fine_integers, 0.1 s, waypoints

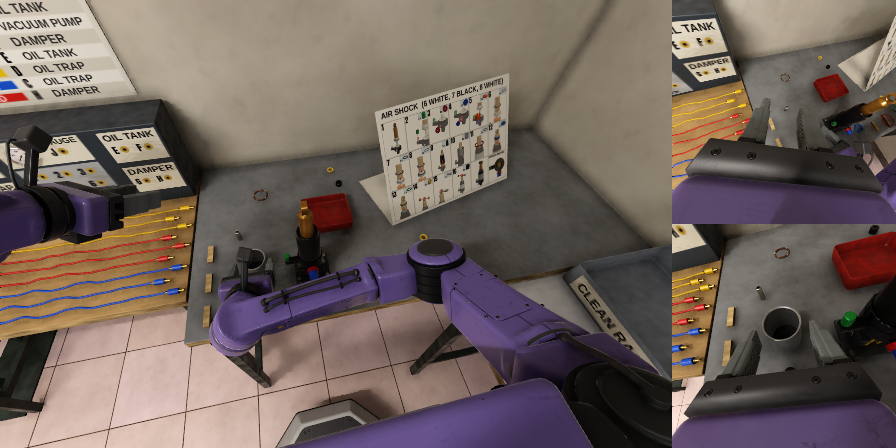R 476 96 64, 82 -2 -58, -3 -100 0, 69. L 517 229 289, 69 -39 -61, -50 -87 0, 39. Base. Camera 122 -16 652, 59 -13 -80, -22 -98 0
47558,9591,6372,27803,-386,14388,6853,51701,22877,28943,25430,-6794,12499,3876,0,0,0

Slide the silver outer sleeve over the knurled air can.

50239,9703,4163,27808,-373,14404,6853,51726,22869,28956,25429,-6795,12497,3876,0,-1,-3
